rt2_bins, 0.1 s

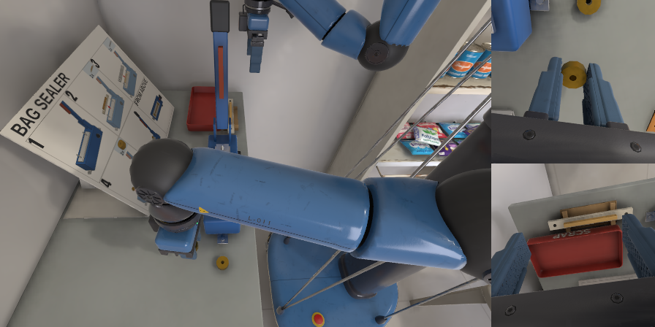R 339 -409 200, 1 0 -100, 0 100 0, 94. L 490 80 76, -1 -1 -100, 16 99 -1, 25. Base. Camera 423 260 518, -8 -65 -76, -100 7 5

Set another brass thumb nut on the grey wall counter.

0 128 128 128 128 128 128 0 129 130 115 128 128 127 255 128 128 128
